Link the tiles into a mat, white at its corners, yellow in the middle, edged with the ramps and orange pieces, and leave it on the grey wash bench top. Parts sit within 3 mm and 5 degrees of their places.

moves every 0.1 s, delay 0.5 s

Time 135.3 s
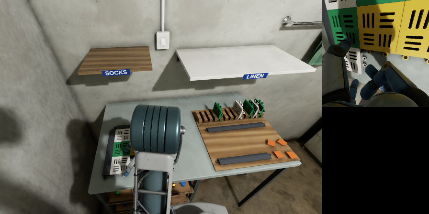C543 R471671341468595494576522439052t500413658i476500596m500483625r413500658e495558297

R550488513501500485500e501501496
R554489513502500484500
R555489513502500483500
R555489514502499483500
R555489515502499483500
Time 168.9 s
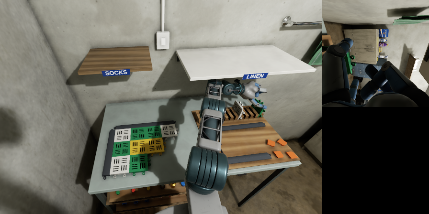C543 R651633429597521511522431431051t500413658i476500596m500483625r413500658e553611368

R504508500
hold
R500501500
hold
hold
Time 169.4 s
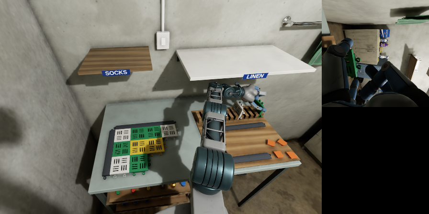C543 R654640429597521511523431431051t500413658i476500596m500483625r413500658e557618369

Rt500508500r508500502
Rr515500504
Rt500508500r515500504
Rt500508500r512500502
Rr508500501
Rt500507499r506500500
Rt500509498r507500500
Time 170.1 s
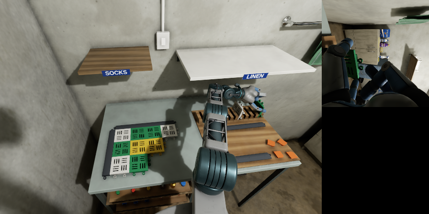C543 R654641429597521511523431431047t500417658i476500596m500483625r416500659e558619368

Rt500510498r508500500
Rt500511499
Rt500510501
Rt500508503
hold
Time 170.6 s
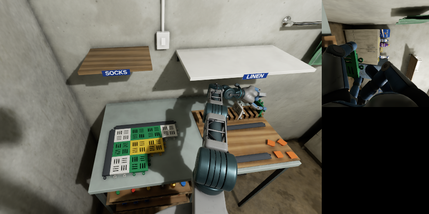C543 R654641429597521511523431431039t500425657i476500596m500483625r427500661e558619368

hold
R500492500
R500484500
R499478498
R499479495
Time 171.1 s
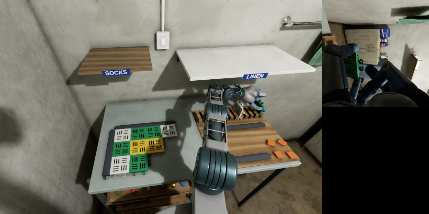C543 R654641429597521511522431431035t500429657i476500596m500483625r424500660e558619369

R499485486
R499492475e486465489
R498496463e485458480
R498498453
R498499444500501500500
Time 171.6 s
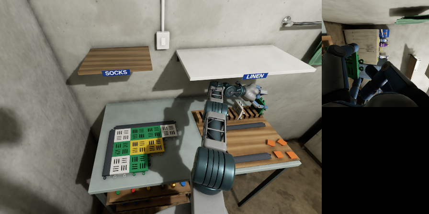C543 R654635429597521511522431431035t500430658i476500596m500483625r424500660e555612368

R498499440
R498500439
R496500440499501502500
R489501447499501504500
R480503455499501507500
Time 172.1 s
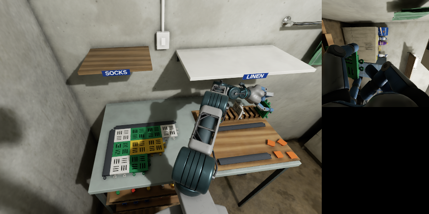C543 R653631412597520511522431431035t500430658i476500596m500483625r424500660e548592357

R468505466498501511500
R459506475497501515500
R451508485497501518500
R446510492497501520500
R444511496497501521500
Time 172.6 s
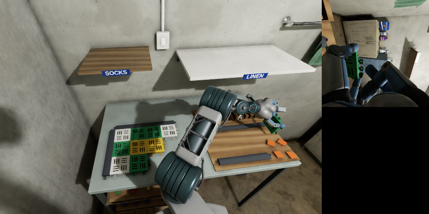C543 R649631383597523511524432431035t500430658i476500596m500483625r424500660e541576340

R443511497497500521500
R443512497497500521500
R443512497497501521500
R444513498497501521500
R444513498497500521500
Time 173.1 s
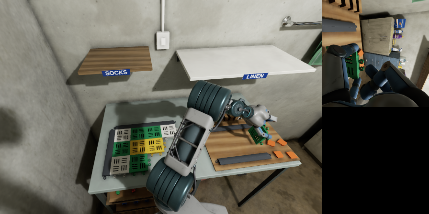C543 R625636373586550509543439434035t500430658i476500596m500483625r424500660e526563328

R444514497496500521500
R444514497497500521500
R444515497497500521500
R445515497497500521500
R445515498497500521500
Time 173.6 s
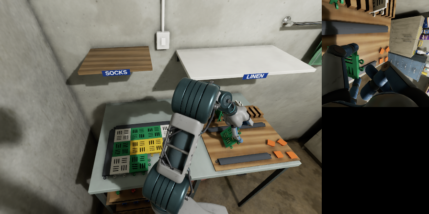C543 R595643371564577507562455436035t500430658i476500596m500483625r424500660e516557319

R445516498496500520500e496502497
R447518500497500519500e498504500
R449520502497500517500
R457522505498500514500
R466522508499500510500
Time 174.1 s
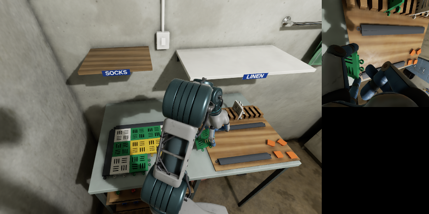C543 R566651369533594503574476438035t500430658i476500596m500483625r424500660e512555314

R477518508
R487513507500500503500
R494506505
hold
R500500501
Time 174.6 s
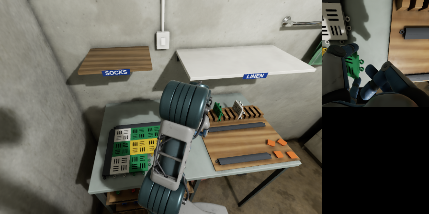C543 R540661369506600499578494438035t500430658i476500596m500483625r424500660e511557316

hold
hold
R500502500500500502500
R501503501499499504500
R501506501499499506500
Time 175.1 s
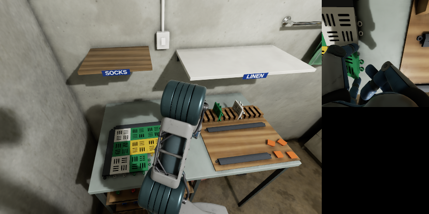C543 R535665372502600498579497438035t500430658i476500596m500483625r424500660e511558319

R501507502499498508500
R501508501499497509500
R502508502499497509500
R502507502500498508500
R501506501500499506500
R500506500500499504500
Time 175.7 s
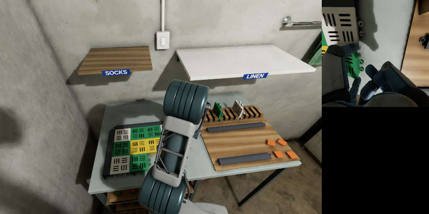C543 R535667372496600497579501439035t500430658i476500596m500483625r424500660e515559321

R500507500
R499504502
R498501503500500499500
R498499503500500498500
R498499501500500497500
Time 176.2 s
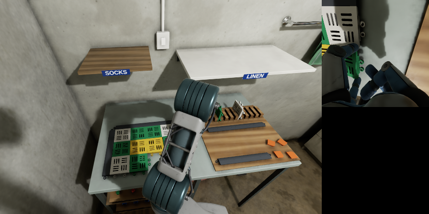C543 R535671373484599496581511442035t500430658i476500596m500483625r424500660e522562325

R499499500501500497500
R499499500501500498500
R500499500500500499500
hold
hold
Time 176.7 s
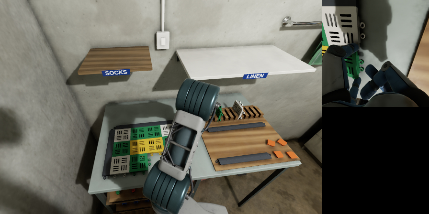C543 R534672374484599496581510443035t500430658i476500596m500483625r424500660e521562326

Rt500489500r497500500
Rt500490501r498500501
Rt500490500r500500501
Rt500490499r497500500
Rt500491499r491500498
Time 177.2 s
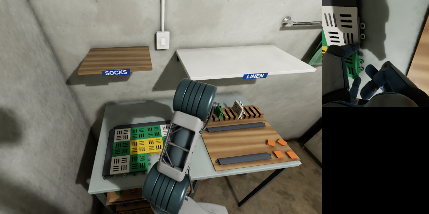C543 R534672374487599496582509443034t500430658i476500596m500483625r424500660e520562326

Rt500494499
Rt500499500r493500498
Rr497500498
hold
hold
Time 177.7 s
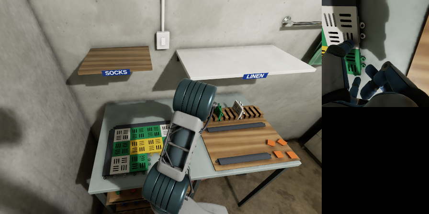C543 R534672374487599496582509443051t500414658i476500596m500483625r420500660e520562326

R500493499500501497500
R500485497501502494500
R501476495501503490500
R504471495502504487500
R509473500502503485500
R515477504502502483500
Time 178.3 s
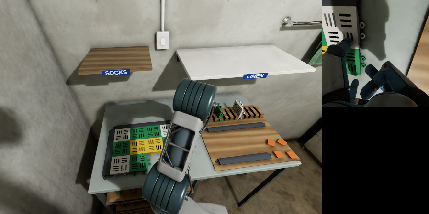C543 R534671373488599496582507443052t500413658i476500596m500483625r413500658e519561325

R520480508502501480500
R523482509502501479500
R524484510502500479500
R525485511502500479500
R525484511502500478500
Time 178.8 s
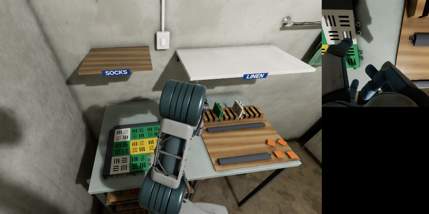C543 R539658373511599500578491439052t500413658i476500596m500483625r413500658e509556316

R525484511503500478500
R525485511503499478500
R525485511503499478500
R525485511502500478500
R526485511502500479500
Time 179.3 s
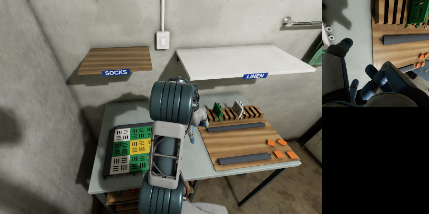C543 R552649378545589504570467437052t500413658i476500596m500483625r413500658e503557318

R526486511503500479500e495517518
R526486511503500479500
R524486513503500479500
R524488518502499480500
R522490525502499483500
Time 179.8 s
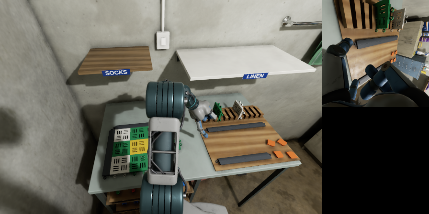C543 R566641383575566507554446435052t500413658i476500596m500483625r413500658e500562326

R518493533502500486500
R514497544501500490500
R510500551501500494500
R506501549501499497500
R504503541
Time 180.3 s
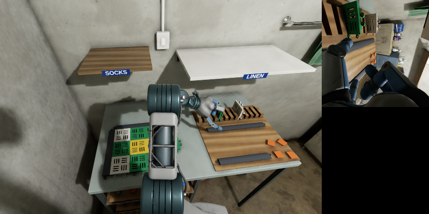C543 R579633392592537510534434433052t500413658i476500596m500483625r413500657e500572338

R502502530500499499500
R501502520
R500501510
hold
hold
